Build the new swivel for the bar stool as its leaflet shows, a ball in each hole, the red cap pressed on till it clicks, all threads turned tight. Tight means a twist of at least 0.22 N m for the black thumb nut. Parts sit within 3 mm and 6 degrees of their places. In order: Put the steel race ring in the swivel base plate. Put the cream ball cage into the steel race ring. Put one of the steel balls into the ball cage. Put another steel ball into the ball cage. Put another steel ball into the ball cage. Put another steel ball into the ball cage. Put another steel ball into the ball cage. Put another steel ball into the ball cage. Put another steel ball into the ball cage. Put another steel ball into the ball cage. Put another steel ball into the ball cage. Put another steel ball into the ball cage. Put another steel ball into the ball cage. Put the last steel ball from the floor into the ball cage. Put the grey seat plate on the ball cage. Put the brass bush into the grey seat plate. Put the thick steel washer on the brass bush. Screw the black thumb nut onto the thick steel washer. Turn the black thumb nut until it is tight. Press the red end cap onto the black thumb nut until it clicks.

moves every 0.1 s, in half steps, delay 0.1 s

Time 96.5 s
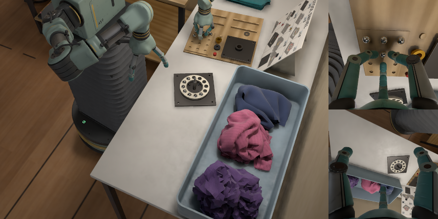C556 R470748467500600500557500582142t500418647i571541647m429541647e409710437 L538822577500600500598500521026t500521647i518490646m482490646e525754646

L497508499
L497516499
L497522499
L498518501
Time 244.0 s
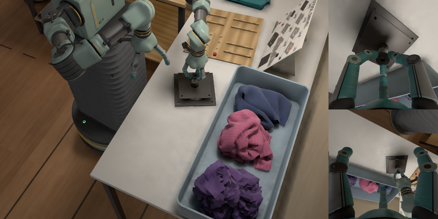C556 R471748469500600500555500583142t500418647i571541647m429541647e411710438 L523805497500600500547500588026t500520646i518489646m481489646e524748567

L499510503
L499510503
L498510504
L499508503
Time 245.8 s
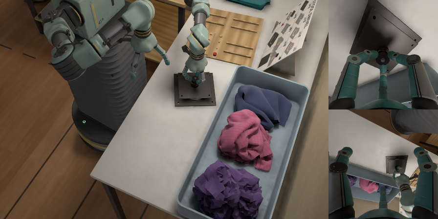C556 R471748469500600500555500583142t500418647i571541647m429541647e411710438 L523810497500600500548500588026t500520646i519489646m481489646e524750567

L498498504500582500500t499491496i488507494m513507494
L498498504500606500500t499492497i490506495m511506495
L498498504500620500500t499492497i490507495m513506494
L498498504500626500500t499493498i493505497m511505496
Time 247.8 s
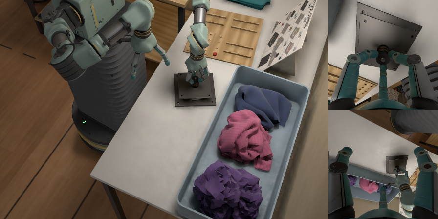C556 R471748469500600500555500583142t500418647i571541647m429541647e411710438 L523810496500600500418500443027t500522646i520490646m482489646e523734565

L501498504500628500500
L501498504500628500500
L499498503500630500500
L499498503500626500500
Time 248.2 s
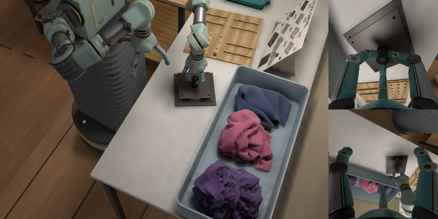C556 R471748469500600500555500583142t500418647i571541647m429541647e411710438 L523810496500600500401500517027t500521646i520490646m482489646e522732565

L499498503500608500500t499491497i490504496m510507495
L499498503500582500500
L499498503500548500500
L499498503499522498500
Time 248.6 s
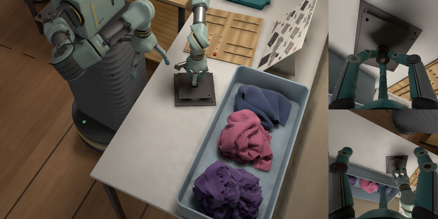C556 R471748469500600500555500583142t500418647i571541647m429541647e411710438 L523810496500600500429500571027t500521646i520489646m481489646e522731564

Lt499494498i494502498m507504497
hold
L499498503500500500500m508505497
Li494503498
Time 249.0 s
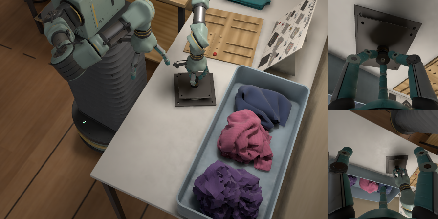C556 R471748469500600500555500583142t500418647i571541647m429541647e411710438 L523810496500600500433500575028t500521647i520489646m481489646e522731564

hold
L499500503500496500500t500495498i495502498m506504497
L499500503500478500500t500498499i498501499m502501499e501514497
L499500503500452500500t500501500i501500500m499500500
L499498503500418500500t500502500i502499500m498499500
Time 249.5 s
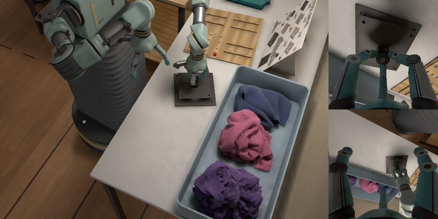C556 R471748469500600500555500583142t500418647i571541647m429541647e411710438 L523810496500600500425500566029t500522647i521490646m481488646e522732564

L499498503500388500500t500503500i502497500m497499500
L499498503500372500500t500504500i502497500m497499500
L499498503499366498500t500503500
L498496504499364498500t500503500
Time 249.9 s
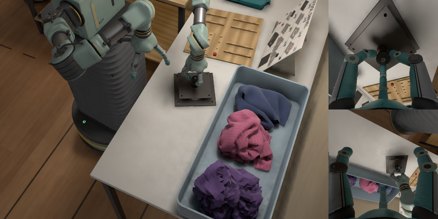C556 R471748469500600500555500583142t500418647i571541647m429541647e411710438 L523811496500600500400500501036t500526647i523487646m478487646e522733565

L498496504500364500500t500501500
L498498504498364501500
L499498503498366501500
L499498503499366498500m499500500
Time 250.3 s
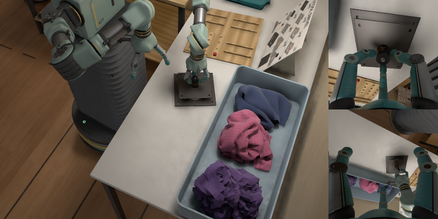C556 R471748469500600500555500583142t500418647i571541647m429541647e411710438 L523811496500600500432500427038t500527647i524487646m477487646e523735565

L499496503500364500500e502522499
L498496501500364500500
L498498504500364500500
L498498504500364500500
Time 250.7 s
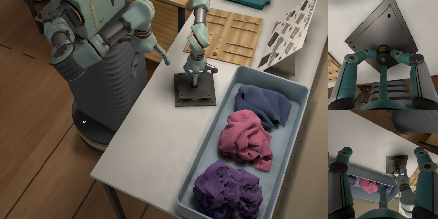C556 R471748469500600500556500583142t500418647i571541647m429541647e411710438 L523810496500600500507500400038t500527647i524487646m476487646e524738566

L499498503500364500500
L498498501500364500500
L498498501500366500500
L499498503500366500500
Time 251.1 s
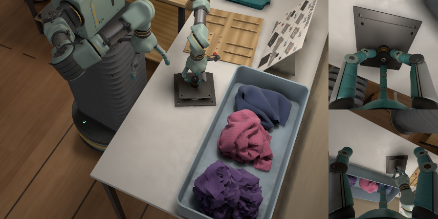C556 R471748469500600500555500583142t500418647i571541647m429541647e411710438 L523810496500600500578500437038t500527647i524487646m476487646e524741566

L498498504500366500500
Re506502501 L498498504500364500500e499530498
L499496503500364500500
L499498503500364500500
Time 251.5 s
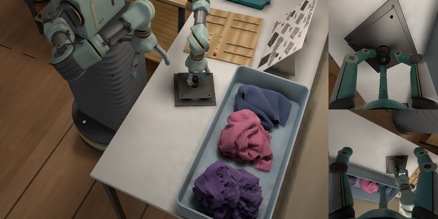C556 R471748469500600500556500583142t500418647i571541647m429541647e411710438 L523810496500600500600500504038t500527647i524487646m476487646e524744567

L499498503500364500500
L498498504500364500500
L499498503500366500500
L499496503500366500500
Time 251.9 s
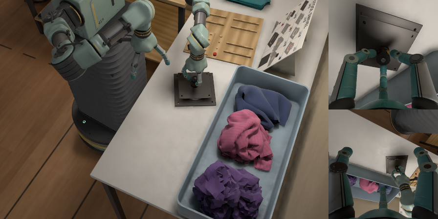C556 R471748469500600500555500583142t500418647i571541647m429541647e411710438 L523810496500600500557500582038t500527647i524487646m476487646e524749567

L499498503500368500500
L498498501500386500500
L497498502500412500500
L499496503500448500500
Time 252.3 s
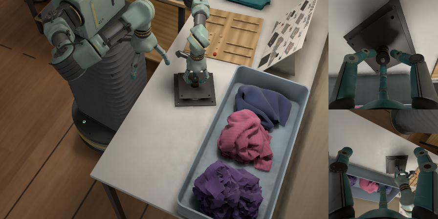C556 R471748469500600500555500583142t500418647i571541647m429541647e411710438 L523811496500600500495500600038t500527647i524487646m476487646e524752567

hold
L499498503
hold
hold
L499498503500522500500t500495500i496502500m504502500
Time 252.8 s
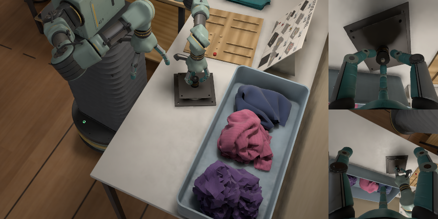C556 R471748469500600500555500583142t500418647i571541647m429541647e411710438 L523811496500600500479500598038t500527647i524487646m476487646e524754567

L498498504500548500500
L499496503499582498500t500495500i496502500
L498496504500606500500t500495500i496502500m504502500
L499496503500622500500t500499500i496502500m500499500
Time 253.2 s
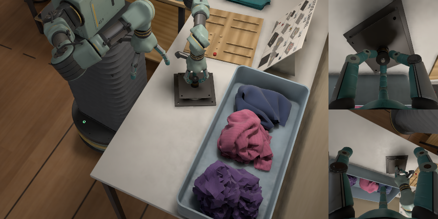C556 R471748469500600500555500583142t500418647i571541647m429541647e411710438 L523811496500600500512500599031t500523647i520488647m479488646e524751567

L498498501500626500500t500498499i499501499m501500499
L498498501500628500500t500496498i495504498m506502498e498482494
L498498501500628500500t500492497i492506496m511505496
L498496504500628500500t500491496i491507495m512505495
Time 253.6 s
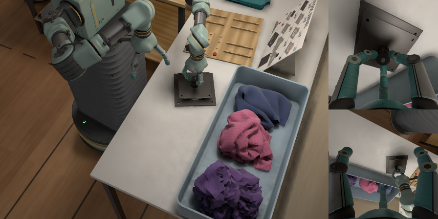C556 R471748469500600500555500583142t500418647i571541647m429541647e411710438 L523811496500600500577500564029t500522647i519488647m479489646e524747567

L498496504500628500500t500491496i490507495m513505495
L498496504500628500500
L498496504500630500500
L498496504500630500500i491507495m512504495
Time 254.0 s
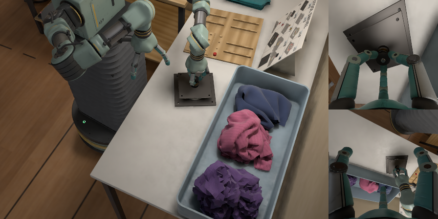C556 R471748469500600500555500583142t500418647i571541647m429541647e411710438 L523811496500600500600500491027t500521646i518489646m480490646e524743567

L498496504500628500500
L498496504500628500500
L498496504500628500500
L498496504500630500500
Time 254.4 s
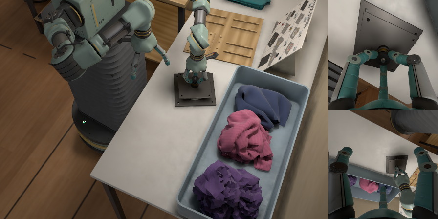C556 R471748469500600500555500583142t500418647i571541647m429541647e411710438 L523811496500600500564500424027t500521646i518489646m480490646e524739566

L498496504500628500500
L498496504500628500500
L498496504500628500500
L501496504500630500500
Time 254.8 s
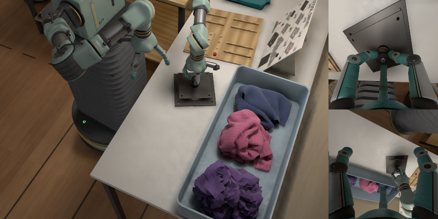C556 R471748469500600500555500583142t500418647i571541647m429541647e411710438 L523811496500600500492500400027t500521646i519489646m481490646e523736566

L501496504500630500500
L501496504500628500500
L499496503500628500500
L499496503500628500500
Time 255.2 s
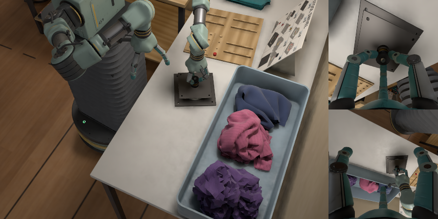C556 R471748469500600500555500583142t500418647i571541647m429541647e411710438 L523811496500600500424500435027t500521646i519489646m481490646e523734565

L499496503500628500500
L499496503500630500500
L499496503500630500500
L499496503500630500500
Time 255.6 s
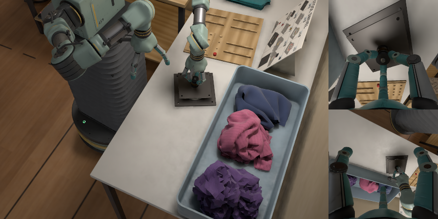C556 R471748469500600500555500583142t500418647i571541647m429541647e411710438 L523811496500600500400500508027t500521646i519489646m481490646e522732564

L499496503500624500500
L499496503500606500500
L499496503500582500500
L498496504500550500500t500494498i493505497m508502497
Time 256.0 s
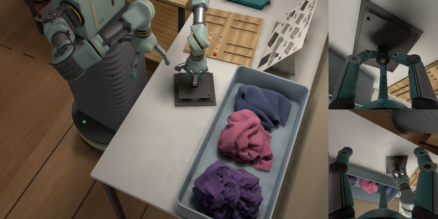C556 R471748469500600500555500583142t500418647i571541647m429541647e411710438 L523811496500600500429500571027t500521646i519489646m481490646e522731564

hold
hold
hold
hold
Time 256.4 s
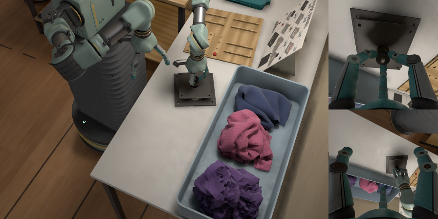C556 R471748469500600500555500583142t500418647i571541647m429541647e411710438 L523811496500600500441500581028t500521646i519489646m481489646e522731564

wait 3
L497496502
hold
hold
L497496502500480500500t500497499i496503499m504502499
L497496502500454500500t500501500i500501500m501500500
L497496502500420500500t500502500i501499500m499500500e503518501
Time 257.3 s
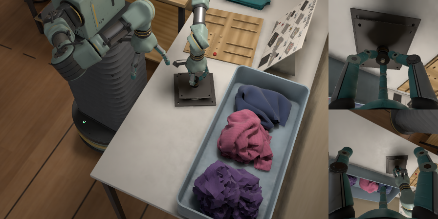C556 R471748469500600500555500583142t500418647i571541647m429541647e411710438 L523811496500600500436500577028t500521647i520489647m480488646e522731564

L499496503500394500500t500503500i502498500m498499500
L499498503499378498500t500503500i503497500m497499500
L501498504499372498500t500503500
L499498503499372498500m499500500
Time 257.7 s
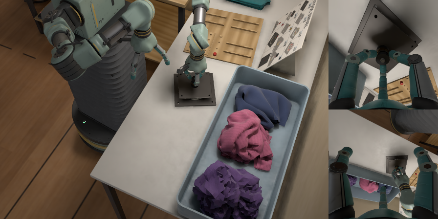C556 R471748469500600500556500583142t500418647i571541647m429541647e411710438 L523811496500600500403500524035t500525647i522487647m478487647e523733565

L499498503500372500500t500502500
L499498503498370501500m499500500
L499498503498370501500
L499496503499370498500
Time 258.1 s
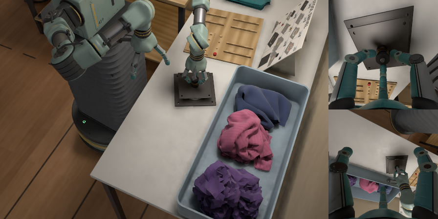C556 R471748469500600500556500583142t500418647i571541647m429541647e411710438 L523811496500600500414500449038t500527647i523486647m477487647e523735565

L498496504500372500500
L498496504500372500500
L498498504500372500500
L499498503500370500500
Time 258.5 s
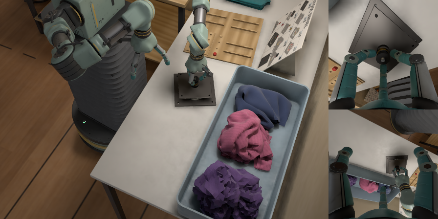C556 R471748469500600500555500583142t500418647i571541647m429541647e411710438 L523811496500600500475500403038t500527647i523486647m476486647e524737566

L499498503500372500500
L499498503500372500500
L499498503500372500500
L498498501500370500500
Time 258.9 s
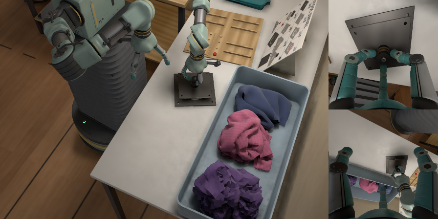C556 R471748469500600500555500583142t500418647i571541647m429541647e411710438 L523811496500600500551500414038t500527647i523486647m476486647e524740566

L499496503500370500500e501526497
L499498503499370498500
L498498504500372500500
L498498504500372500500
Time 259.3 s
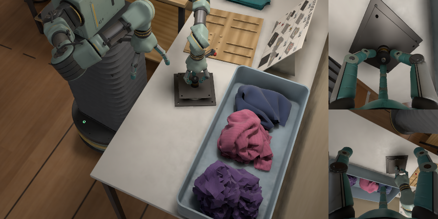C556 R471748469500600500555500583142t500418647i571541647m429541647e411710438 L523811496500600500597500475038t500527647i523486647m476486647e524743567

L498498504500372500500
L499498503500370500500
L498496501500370500500
L499498503500372500500
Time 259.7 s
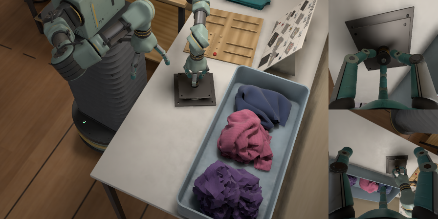C556 R471748469500600500555500583142t500418647i571541647m429541647e411710438 L523811496500600500586500551038t500527647i523486647m476486647e524747567

L499496503500372500500
L499498503500372500500
L499498503500374500500
L497498502500392500500
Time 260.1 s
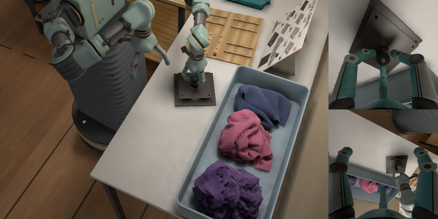C556 R471748469500600500555500583142t500418647i571541647m429541647e411710438 L523811496500600500525500597038t500527647i523486647m476486647e524751567

L497498502500418500500
L497496502500452500500
L499498503499478498500
hold
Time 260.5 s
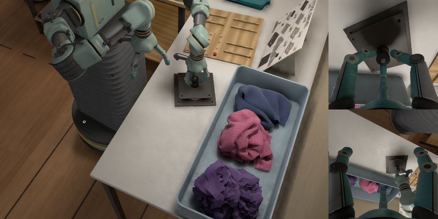C556 R471748469500600500555500583142t500418647i571541647m429541647e411710438 L523811496500600500479500598038t500527647i523486647m476486647e524753567

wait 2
L499496503
hold
L499496503500512500500t500495500i495503500m505503500
L499498503500532500500
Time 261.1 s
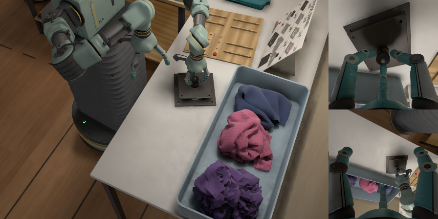C556 R471748469500600500555500583142t500418647i571541647m429541647e411710438 L523811496500600500478500598038t500527647i523486647m476487647e524753567

L499498503500564500500t500494500
L499498503500594500500t500494500i495503500m505503500e499490496
L499496503500616500500t500498499i498502499m503501499
L497498502500626500500t500496498i493505497m508502497
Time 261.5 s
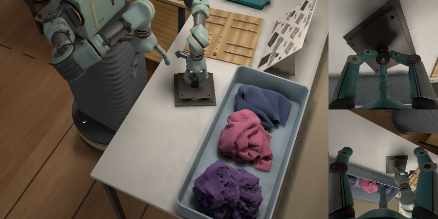C556 R471748469500600500555500583142t500418647i571541647m429541647e411710438 L523811497500600500519500598029t500522647i519488648m479490648e524751567

L497498502500630500500t500493496i489508494m513504494
L497498502500630500500t500494497i492506495m511503495
L497496502500630500500t500494497i492506496
L497496502500630500500t500493497i491506495m512503495
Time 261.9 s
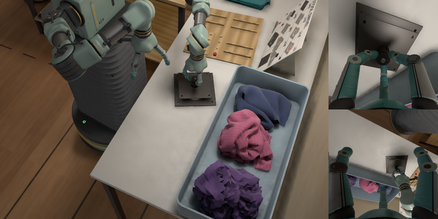C556 R471748469500600500555500583142t500418647i571541647m429541647e411710438 L523811496500600500583500556027t500522646i518489646m480491647e524747567

L498496504500630500500t500492497i490507495m513503495
L498496504500630500500t500491497
L498496504500628500500
L498496504500628500500
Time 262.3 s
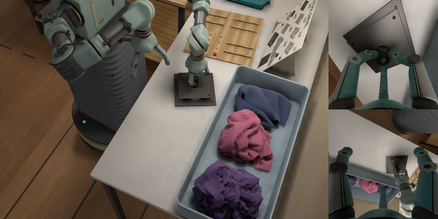C556 R471748469500600500555500583142t500418647i571541647m429541647e411710438 L523811496500600500598500481027t500522646i518489646m480491646e524743567

L498496504500630500500m513502495
L498496504500630500500
L496496505500630500500
L496496505500630500500
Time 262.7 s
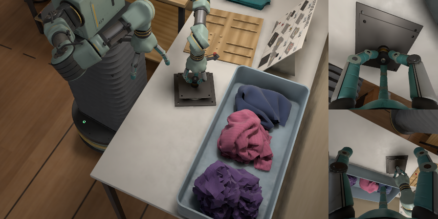C556 R471748469500600500556500583142t500418647i571541647m429541647e411710438 L523811496500600500556500417027t500522647i519490646m480490646e524739566

L498496504500630500500
L498496504500630500500
L498496504500630500500
L498496504500630500500
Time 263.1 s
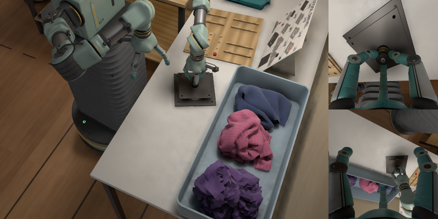C556 R471748469500600500556500583142t500418647i571541647m429541647e411710438 L523811496500600500481500402027t500522647i519490646m481490646e523736566

L498496504500630500500
L499496506500630500500i488506495
L501496504500630500500
L499496503500630500500
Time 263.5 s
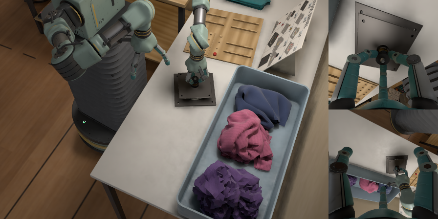C556 R471748469500600500555500583142t500418647i571541647m429541647e411710438 L523811496500600500417500445027t500521646i520489647m482489646e523734565

L499496503500630500500
L499496503499630498500
L499496503500630500500
L499496503500630500500i487506494
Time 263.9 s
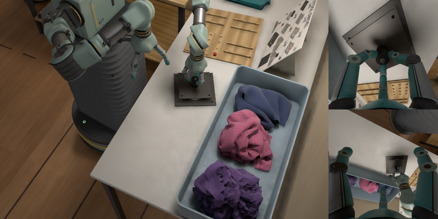C556 R471748469500600500555500583142t500418647i571541647m429541647e411710438 L523811496500600500402500520027t500521646i520489647m481489646e522732565

L499496503500618500500t500493497i488505495m510503496
L498496501500596500500i487506494m512504495
L498496501500566500500t500494497i489506495m511503496
L498496501500536500500t500495498i491505496m509502497
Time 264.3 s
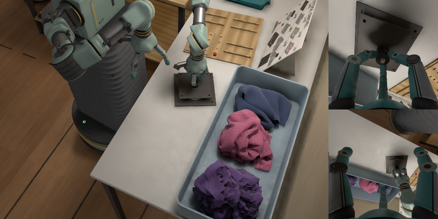C556 R471748469500600500555500583142t500418647i571541647m429541647e411710438 L523811497500600500436500577027t500521646i519488647m481489646e522731564

Li490505496m510502497
Li491505496m509502497
Li490506496m511502496
Li491505496m510502496
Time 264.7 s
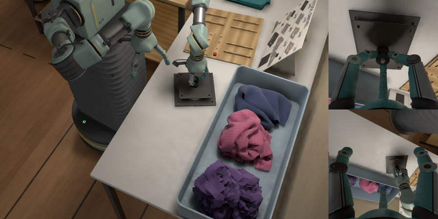C556 R471748469500600500555500583142t500418647i571541647m429541647e411710438 L523811496500600500444500583028t500521646i519488647m480489647e522731564

L498496504500488500500t500497499i495503498m505501498
L498496504500466500500t500499500i500499500m500500501
L498496504500436500500t500502500i501499500m499499500
L498496501500406500500t500503500i502498500m497499500e502518499
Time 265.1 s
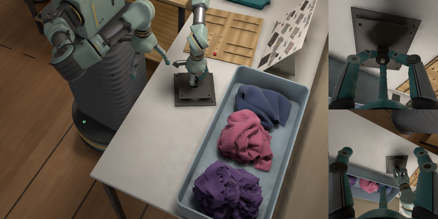C556 R471748469500600500555500583142t500418647i571541647m429541647e411710438 L523811497500600500431500572030t500522647i520488647m480488647e522731564

L498498501500386500500t500504500i503498500m497498500
L499498503500374500500m497499500
L501498504499372498500t500502500
L499498503499370498500t500502500
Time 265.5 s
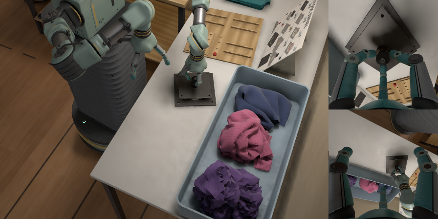C556 R471748469500600500555500583142t500418647i571541647m429541647e411710438 L523811496500600500400500508037t500526647i523486647m477487647e522733565

L498498504499370498500
L498498504500370500500
L498498504498370501500
L499498503498372501500
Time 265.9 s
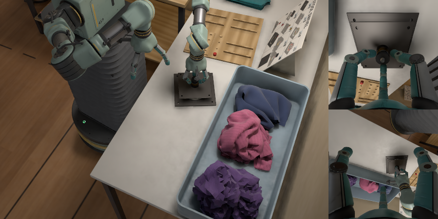C556 R471748469500600500555500583142t500418647i571541647m429541647e411710438 L523811496500600500424500435038t500527647i523486647m476487647e523735565

L499498503500370500500
L499496503500370500500
L499496503500370500500
L498498504500372500500
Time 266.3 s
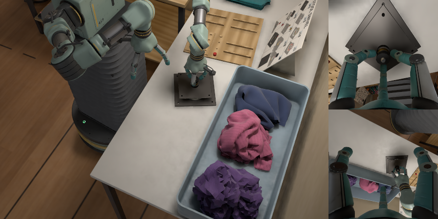C556 R471748469500600500555500583142t500418647i571541647m429541647e411710438 L523811496500600500493500400038t500527647i523486647m476487647e523737566

L498498504500372500500
L499498503500372500500
L499498503500370500500e501524497
L498498501500370500500
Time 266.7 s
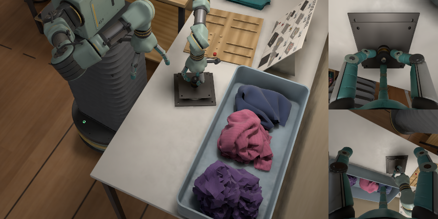C556 R471748469500600500555500583142t500418647i571541647m429541647e411710438 L523811497500600500557500418038t500527647i523486647m476487647e524739566

L499498503500370500500
L499496503500370500500
L498498504500370500500
L498498504500372500500
